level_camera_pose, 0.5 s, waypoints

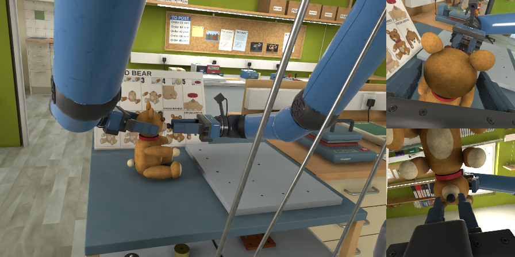R -28 269 845, -97 -1 -25, 25 1 -97, 27. L -112 262 819, 83 29 48, 50 0 -87, 94. Base. Camera 417, 2 31 95, 100 -8 0
R493567461403499475525501403027 L472566455583529548550500413094 B500500500

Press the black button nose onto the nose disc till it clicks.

R512565466403499474526501403081 L454559444
